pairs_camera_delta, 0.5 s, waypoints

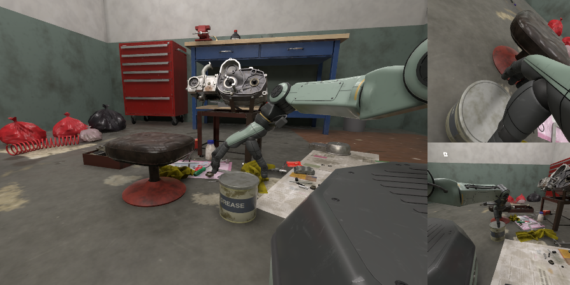R 79 94 657, 0 97 23, -97 -6 25, 115, tips 20 -22 142, 27 134 143, 5 135 145, -16 135 140. Camera 380, 0 -97 -22

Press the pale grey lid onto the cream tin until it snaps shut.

position x=-1 y=-2 z=-3 rotation rx=-0.5 ry=+0.0 rz=-0.1 thumb thumb_x=+0 thumb_y=+3 thumb_z=+2 index index_x=+0 index_y=-2 index_z=+2 middle middle_x=+0 middle_y=-4 middle_z=+2 ring ring_x=+0 ring_y=-4 ring_z=+2
